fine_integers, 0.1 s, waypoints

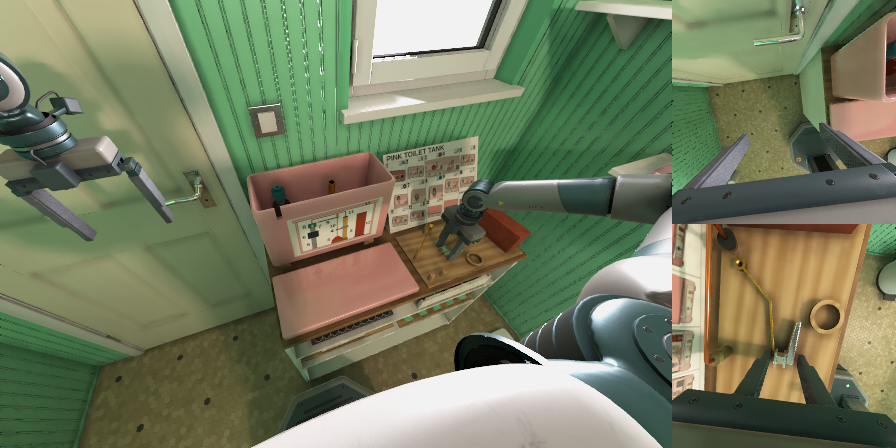R 433 -556 809, 0 0 -100, -100 1 0, 49. L 554 262 1135, 0 0 -100, 0 -100 0, 128. Base. Head -20 48. Camera 129 -28 1471, 63 -23 -75, -34 -94 0
43267,-55572,80875,-22129,22259,47,4890,55381,26162,113477,-31408,-18,43,12800,0,0,0,-3475,8382

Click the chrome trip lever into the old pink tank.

43264,-55563,80963,-22118,22257,34,890,55333,26166,113501,-31414,-22,31,12800,-3,-23,1,-3470,8384
